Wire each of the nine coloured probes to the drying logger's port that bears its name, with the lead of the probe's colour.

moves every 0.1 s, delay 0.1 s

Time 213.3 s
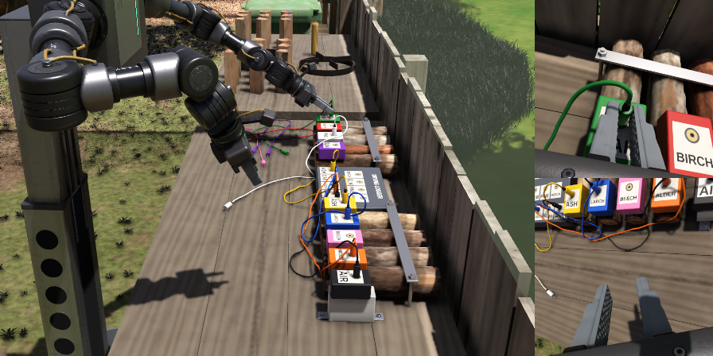C524 R492640560536585539527530409026e412580508 L551682785582558498497500400012e443611807

L500517500
L501520500
hold
hold
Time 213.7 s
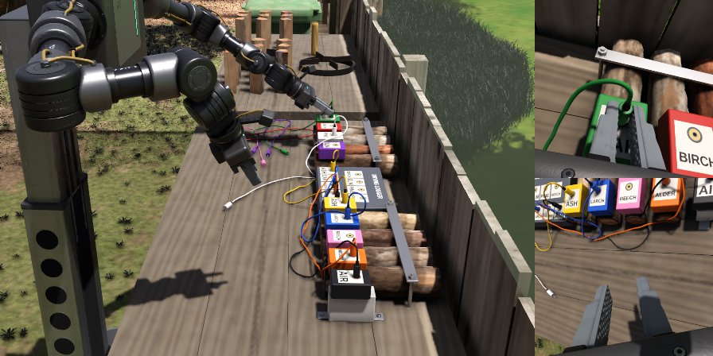C524 R491640560536585539527530409026e412580508 L551683785583556498497500400012e443613806

L500513501
L500509501
L500506500
L500503500
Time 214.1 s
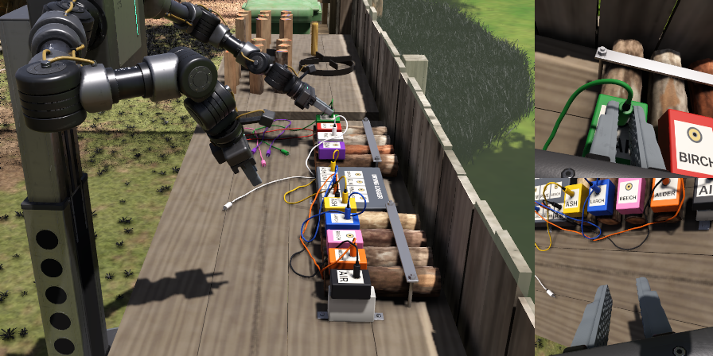C524 R492641560536585539527530409026e412580508 L551683785582557498497500400012e443612806

hold
hold
hold
L500500500500500500500
hold
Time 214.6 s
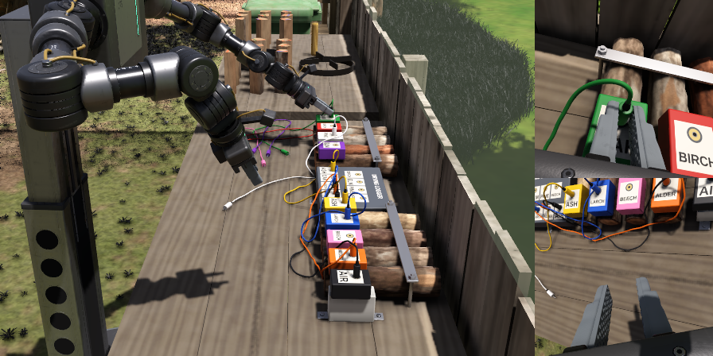C524 R492640560536585539527530409026e412580508 L552683785582558498497500400012e443612806

hold
hold
L500500500500500500514
hold
hold
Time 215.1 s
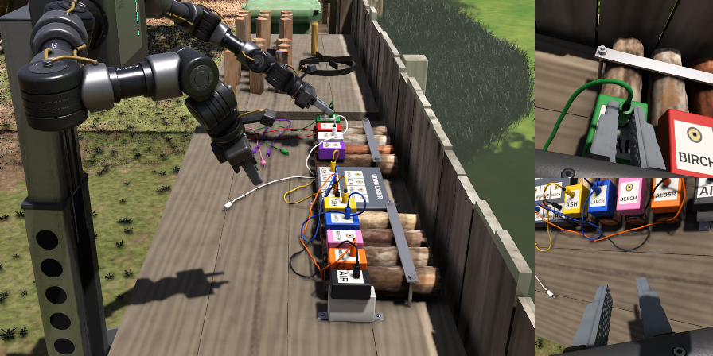C524 R492640560536585539527530409026e412580508 L552683785582558498497500400015e443612806

hold
L499499500
L495498501500500501500
L489495501
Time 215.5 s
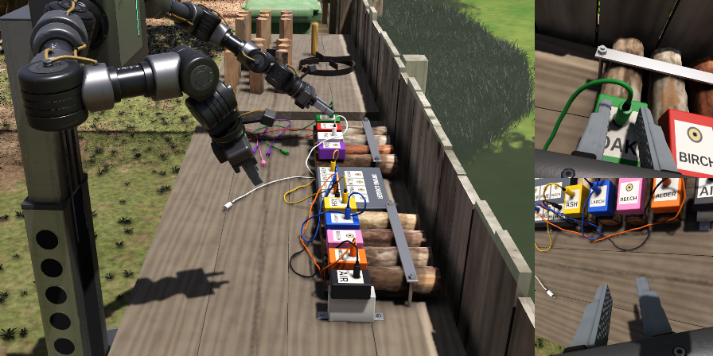C524 R492640560536585539527530409026e412580508 L551683785582558498497500400026e442611807

L484490501500500501500
L480483501499499501500
L475475501498499501500
L472470501493496502500
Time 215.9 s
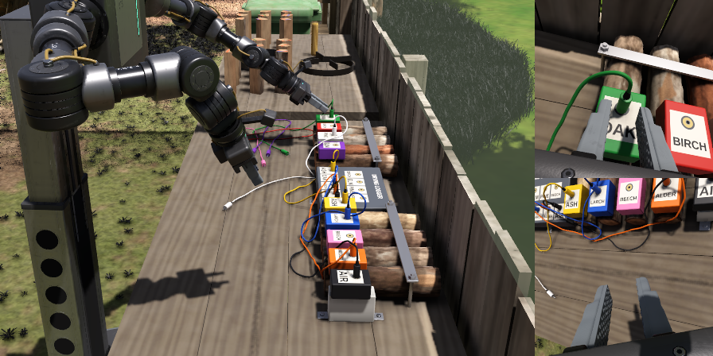C524 R492640560536585539527530409026e412580508 L545678785581559498498499400026e436605812

L471469502485491505500
L472474503479486508500
L472483504476484509500
L473491504476483510500
